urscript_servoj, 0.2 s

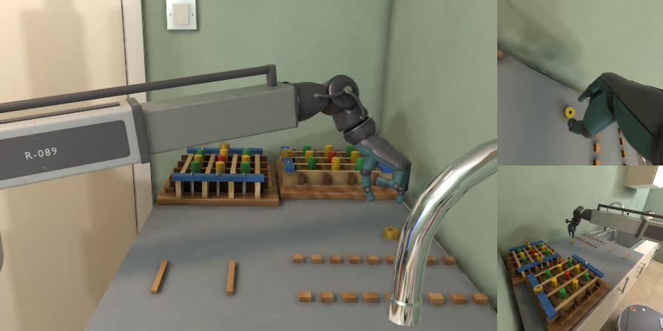R joints -4 96 250 -21 -66 37, 877 12 1006, -1 1 -100, 87 -49 -1, 21, tips 15 20 122, 15 75 123, 6 36 87, -8 31 78, -18 32 70. Torso joints 629. Base. Camera 367 -769 1338, 26 92 -29, 96 -27 1
servoj([-0.0706, 1.6780, 0.250, -0.3651, -1.1491, 0.6437])
rq_move(198)
set_thumb([0.015, 0.020, 0.122])
set_index([0.015, 0.075, 0.123])
set_middle([0.006, 0.036, 0.087])
set_ring([-0.008, 0.031, 0.078])
set_little([-0.018, 0.032, 0.070])
set_torso([0.629])
set_base([0.000, 0.000, 0.0000])

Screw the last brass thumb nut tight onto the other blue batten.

servoj([-0.0505, 1.6362, 0.254, -0.3849, -1.1077, 0.6790])
set_base([0.000, 0.000, 0.0001])
